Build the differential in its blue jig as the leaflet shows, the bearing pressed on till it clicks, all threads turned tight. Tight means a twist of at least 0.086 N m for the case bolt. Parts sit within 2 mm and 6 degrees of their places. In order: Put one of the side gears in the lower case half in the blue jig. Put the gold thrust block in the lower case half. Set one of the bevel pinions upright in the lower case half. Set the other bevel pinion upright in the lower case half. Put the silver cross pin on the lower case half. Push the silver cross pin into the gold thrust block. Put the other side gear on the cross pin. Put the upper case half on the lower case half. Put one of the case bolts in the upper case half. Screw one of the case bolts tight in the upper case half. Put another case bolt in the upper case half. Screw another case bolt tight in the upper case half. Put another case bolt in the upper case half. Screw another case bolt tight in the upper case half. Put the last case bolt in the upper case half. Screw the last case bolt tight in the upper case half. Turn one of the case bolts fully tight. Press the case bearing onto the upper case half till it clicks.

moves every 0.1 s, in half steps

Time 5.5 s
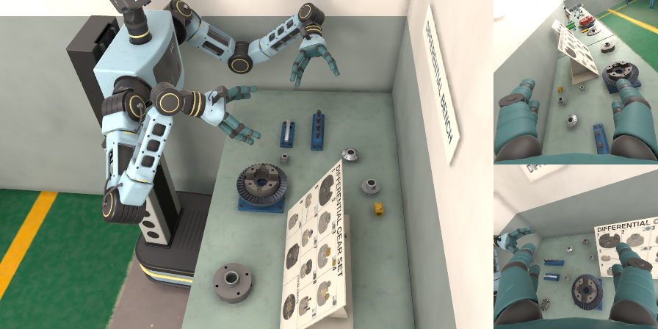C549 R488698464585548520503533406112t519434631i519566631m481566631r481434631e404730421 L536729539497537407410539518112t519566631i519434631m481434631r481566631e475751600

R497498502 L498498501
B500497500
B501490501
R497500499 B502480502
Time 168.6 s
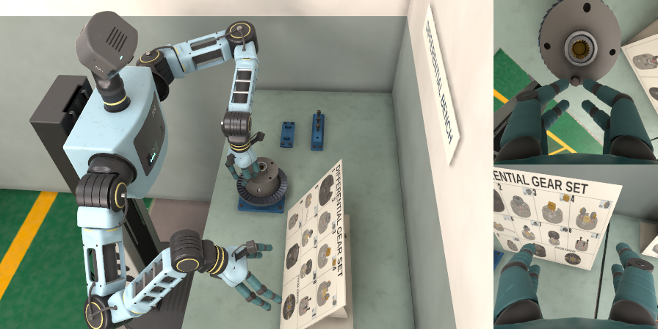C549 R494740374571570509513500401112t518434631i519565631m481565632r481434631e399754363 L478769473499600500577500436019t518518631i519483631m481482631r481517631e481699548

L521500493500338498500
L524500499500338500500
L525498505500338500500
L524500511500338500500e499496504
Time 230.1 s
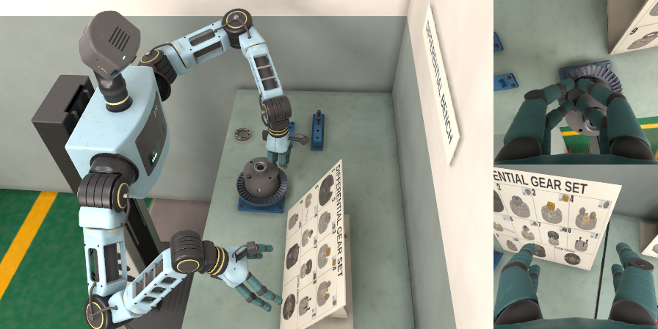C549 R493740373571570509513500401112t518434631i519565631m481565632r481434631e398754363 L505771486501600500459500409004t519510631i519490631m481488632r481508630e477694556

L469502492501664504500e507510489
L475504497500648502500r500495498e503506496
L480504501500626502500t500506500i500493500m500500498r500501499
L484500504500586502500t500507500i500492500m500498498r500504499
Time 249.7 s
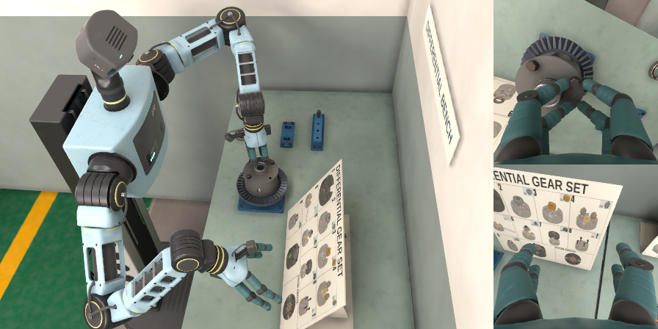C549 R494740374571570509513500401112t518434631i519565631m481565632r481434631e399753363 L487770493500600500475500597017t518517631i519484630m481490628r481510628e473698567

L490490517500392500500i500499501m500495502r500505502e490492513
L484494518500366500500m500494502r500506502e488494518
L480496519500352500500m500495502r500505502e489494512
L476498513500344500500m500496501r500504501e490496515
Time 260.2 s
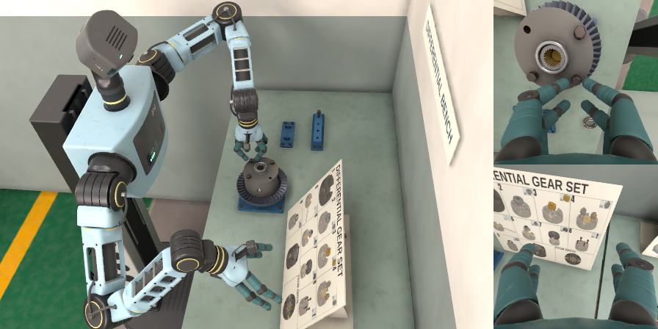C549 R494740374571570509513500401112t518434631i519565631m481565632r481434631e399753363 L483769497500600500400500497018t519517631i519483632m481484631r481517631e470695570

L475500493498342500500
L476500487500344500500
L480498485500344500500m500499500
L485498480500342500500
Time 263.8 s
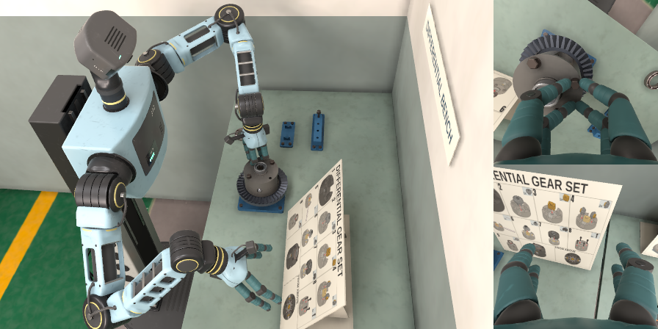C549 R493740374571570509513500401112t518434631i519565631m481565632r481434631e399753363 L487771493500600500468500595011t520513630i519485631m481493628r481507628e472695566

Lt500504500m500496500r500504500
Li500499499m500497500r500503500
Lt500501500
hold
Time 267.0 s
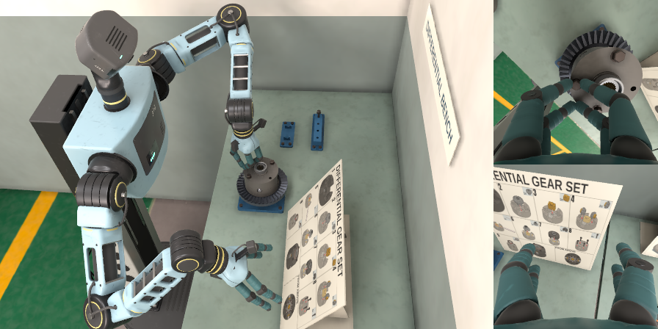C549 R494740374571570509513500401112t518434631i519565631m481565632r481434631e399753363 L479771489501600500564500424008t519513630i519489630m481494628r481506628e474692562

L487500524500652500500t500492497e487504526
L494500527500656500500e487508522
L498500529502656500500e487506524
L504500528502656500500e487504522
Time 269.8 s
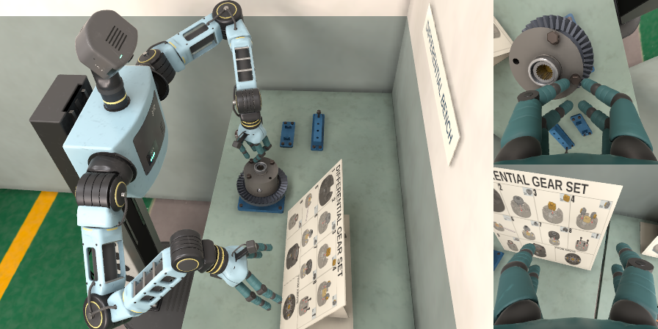C549 R494740374571570509513500401112t518434631i519565631m481565632r481434631e399753363 L485769496501600500412501547016t519516631i519484631m481488630r481512630e471693568

L475500507498344500500m500495502r500505502e493496509
L474500503498344500500t500501500i500499500m500496501r500504501e496496503
L473500497500342500500e502496498
L475500493500342500500e505494491
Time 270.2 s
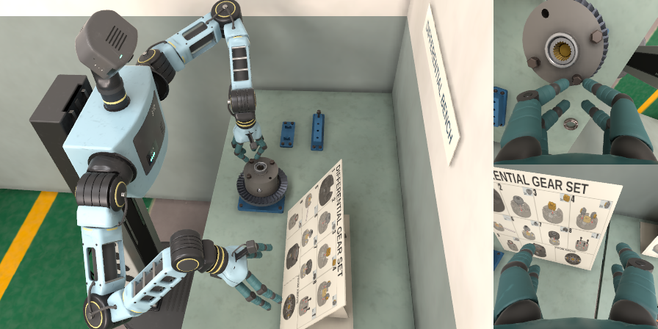C549 R494740374571570509513500401112t518434631i519565631m481565632r481434631e399753363 L481769497501600500406501465018t519517631i519483631m481483631r481517631e470692569

L476498487498342500500e506492487
L480500485498344500500
L485500480498344500500
L491500477498344500500
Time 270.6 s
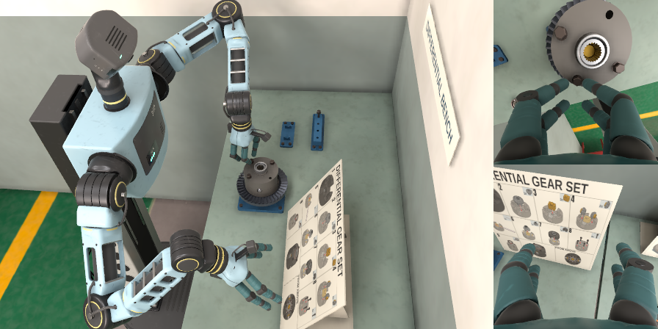C549 R493740374571570509513500401112t518434631i519565631m481565632r481434631e399753363 L478769494500600500465500406018t519517631i519483631m481483631r481517631e471692567

L495498476500342500500e515492474
L501498478500342500500e514490472
L505498479500342500500e512490472
L510500481500346500500t500496500i500504500m500504500r500495500e511490478
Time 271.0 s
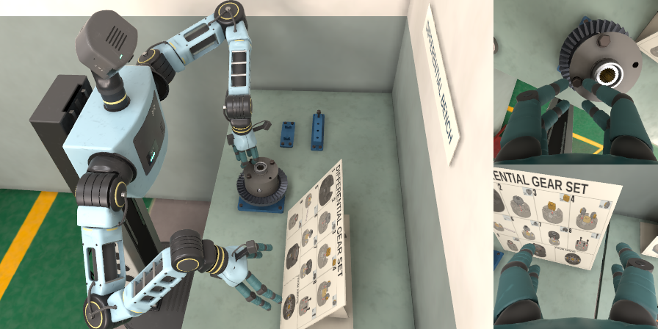C549 R494740374571570509513500401112t518434631i519565631m481565632r481434631e399753363 L479769490500600500548500412018t519517631i519483631m481483631r481517631e473690563

L512504484500360498500
L513508488500380498500t500496500m500504500
L507510493498418498500t500496500i500504500m500504500r500496500
L504510497498460500500t499500500i500500501m500501500r500499500
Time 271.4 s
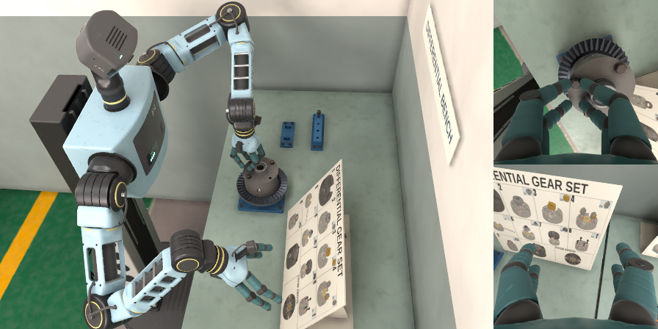C549 R494740374571570509513500401112t518434631i519565631m481565632r481434631e399753363 L481770488501600500590500456010t519513631i519486631m481487631r481512631e475690560

L494508503498512500500t500497499i500505498m500505498r500495498
L489506508500558500500t500495497i500510496m500508496r500492496
L485502512500602500500t500494497i500511495m500509496r500491496
L484500516500630500500t500492497i500512495m500509496r500491496e492500515
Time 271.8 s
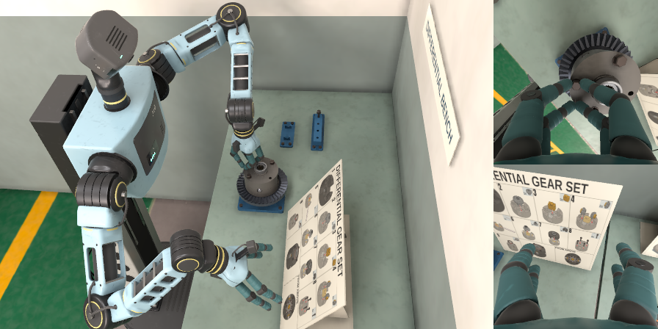C549 R494740374571570509513500401112t518434631i519565631m481565632r481434631e399753363 L480771489500600500572500430008t519513630i519488630m481493628r481506628e474691561

L485500520500646500500t500491497i500512495m500507497r500492497
L487500524500654500500i500512495m500508497r500492497
L491500525502656500500
L496500527502658500500t499491497e487504524
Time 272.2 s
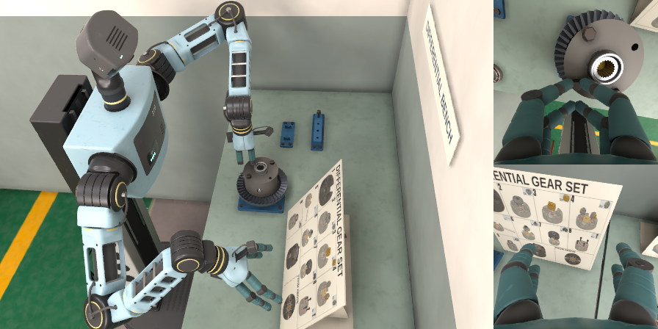C549 R494740374571570509513500401112t518434631i519565631m481565632r481434631e399753363 L479771492501600500497500400007t519513630i519489630m481494628r481506629e473692564

L500500528502658500500e487504522
L504500528502658500500e487502522
L509500525502658500500e490504515
L513500522502658502500e493504511
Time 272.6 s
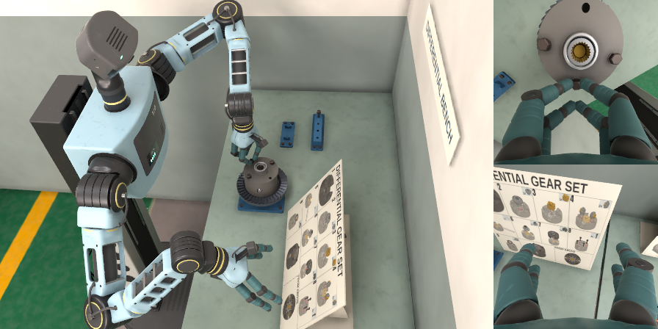C549 R494740373571570509513500401112t518434631i519565631m481565632r481434631e399753363 L480771495501600500423501437008t519513630i519489630m481494629r481506629e471692567

L517500518502658502500e497506506
L520500515502656500500e499506504
L521500509502656500500e502504500
L523500505502656500500e505504495
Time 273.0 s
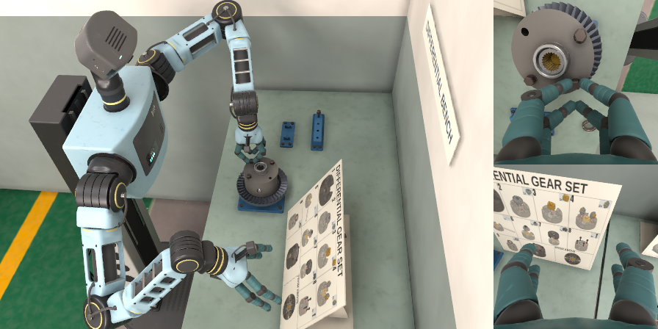C549 R493740373571570509513500401112t518434631i519565631m481565632r481434631e399753363 L483771496501600500401501517008t519512630i519488630m481494629r481506629e470693568

L522500499502658500500e509502489
L522500495502656500500e510502487
L517500494500642500500e510500483
L515500492500622500500t499494497i500510496m500506497r500494497e509502489
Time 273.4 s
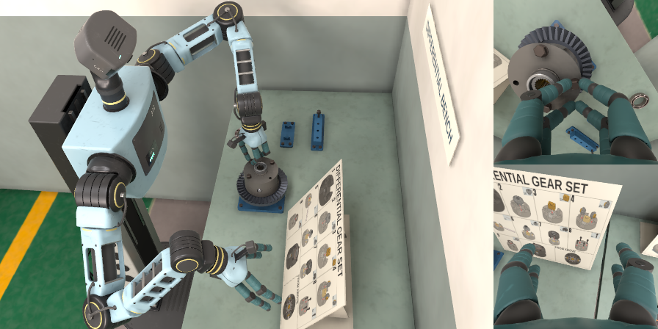C549 R493740374571570509513500401112t518434631i519565631m481565632r481434631e399753363 L486771494500600500445500583008t519511630i519487631m481494629r481506629e472693567

L511498494500584500500t500498499i500504499m500502499r500498499
L508494499t500502500i500499500m500499500r500501500
Lt500503500i500497500m500497500r500503500
Lt500504500i500497499m500496500r500504500
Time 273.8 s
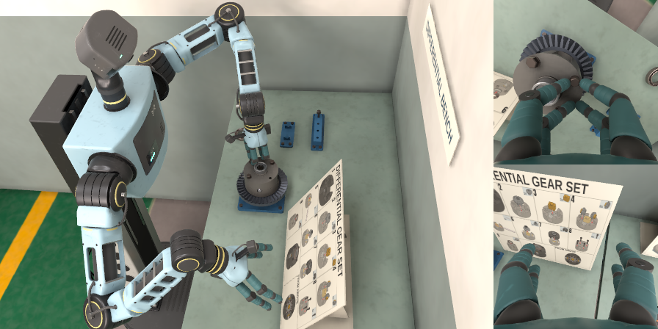C549 R494740374571570509513500401112t518434631i519565631m481565632r481434631e399753363 L487771494500600500470500595013t519514630i519484631m481492629r481508629e472693565

hold
hold
Lm500497500r500504500
Lm500496501r500505501
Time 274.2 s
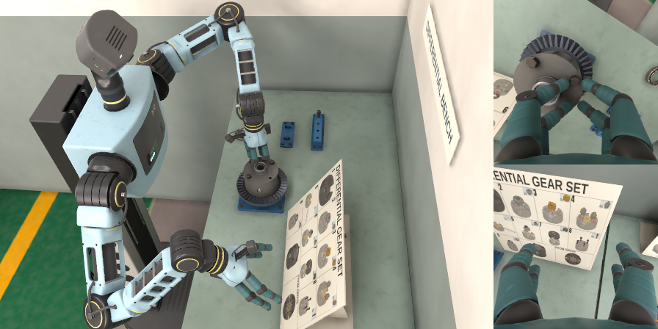C549 R494740374571570509513500401112t518434631i519565631m481565632r481434631e399753363 L487770494500600500470500595017t519516630i519483630m481488629r481511629e472693566

L498498502500494500500t500501501i500500501m500495502r500506502
L495494507500468500500
L491492511500434500500m500497501
L488492516500398498500
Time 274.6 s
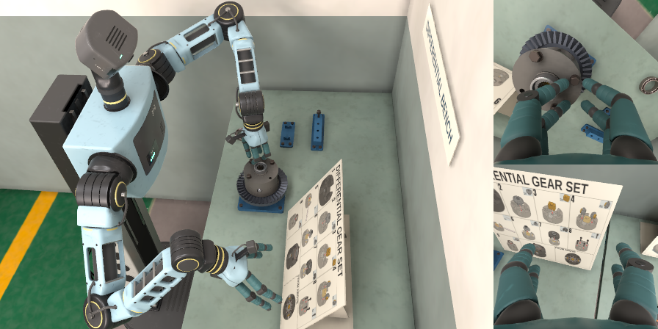C549 R494740374571570509513500401112t518434631i519565631m481565632r481434631e399753363 L487770494500600500451500587018t519517631i519483631m481484630r481516631e472693566

L484496516500370498500r500501500e490494513
L480498515500354500500r500501500e490490513
L478498513500348500500m500499500
L475498507498344500500t499500500r500501500
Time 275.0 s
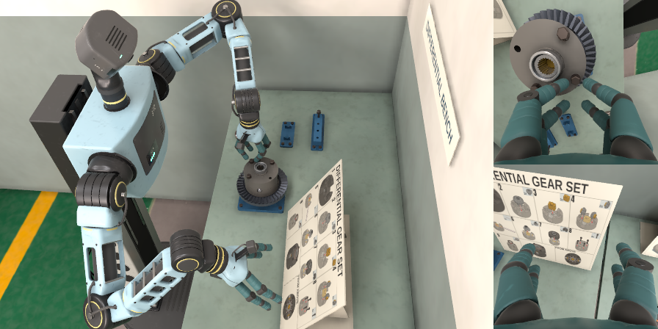C549 R494740374571570509513500401112t518434631i519565631m481565632r481434631e399753363 L484769497501600500404500528018t519517631i519483631m481483631r481517631e470692568

L474500503498344500500
L473500497498344500500e499492496
L475500493500344500500
L478500487500342500500
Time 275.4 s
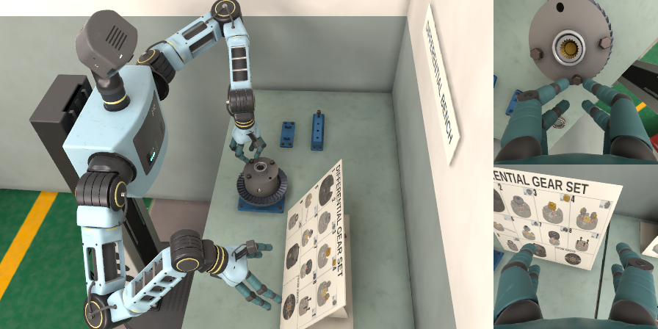C549 R494740374571570509513500401112t518434631i519565631m481565632r481434631e399753363 L480769496500600500416500446018t518517631i519483631m481483631r481517631e470691569

L480500485500342500500
L485498480500342500500e511490480
L489498479500344500500e513490476
L495498476500344498500e515492474
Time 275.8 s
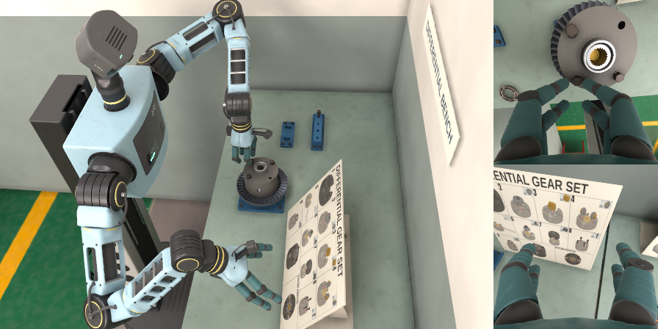C549 R494740374571570509513500401112t518434631i519565631m481565632r481434631e399753363 L478769493500600500485500401018t518517631i519483631m481483631r481517631e472690565

L501500476498342498500e513492474
L505500477498342498500e512494472
L510500481498346500500t500495500i500505500m500504500r500496500e511494474
L512504484498358500500e509494479
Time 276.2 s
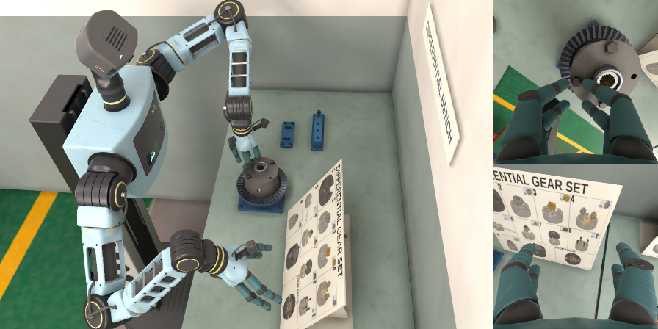C549 R494740374571570509513500401112t518434631i519565631m481565632r481434631e399753363 L479769489500600500565500424014t518515631i519485631m481484631r481516631e473689561

L513508488500378500500t500495500i500505500
L507510493500418500500t500496500i500504500m500504501r500496501
L504510497500460500500t500499500i500501500m500504501r500496501
L494508503500514500500t500497499i500504498m500502499r500497499
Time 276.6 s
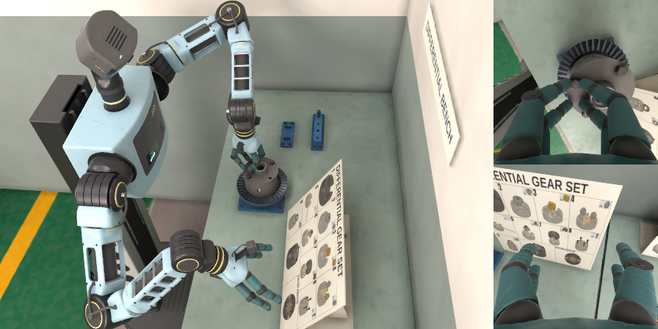C549 R494740374571570509513500401112t518434631i519565631m481565632r481434631e399753363 L481771488500600500591500458010t518513632i519487632m481488631r481512632e475688559

L489506508500560500500t500493497i500510496m500506497r500493496
L486504514500602500500t500490495i500516493m500511494r500489494
L482502519500630500500r500490495e492506519
L485502522500648500500e490504519
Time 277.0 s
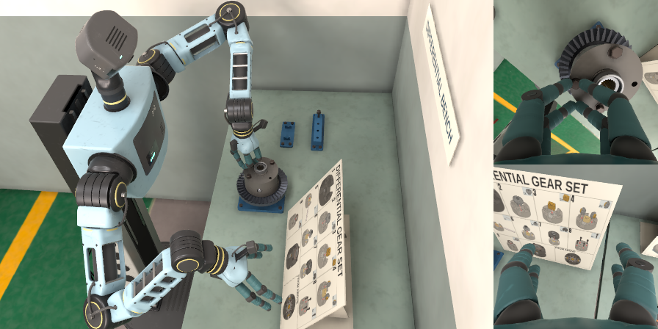C549 R494740374571570509513500401112t518434631i519565631m481565632r481434631e399753363 L479771489501600500557500418007t518512631i519488631m481494628r481506628e474690561

L487502526500654500500e487504526
L494502527500658502500e487506526
L498500529500658502500e486506528
L504502528502658502500
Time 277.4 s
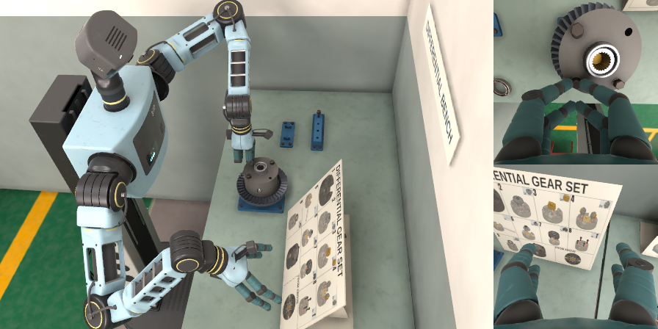C549 R493740374571570509513500401112t518434631i519565631m481565632r481434631e399753363 L478771493500600500477500403008t518512631i519489631m481494628r481506628e472690564

L508502527502658500500
L513502524502658500500
L517502522500658500500e490506517
L520502517500658500500
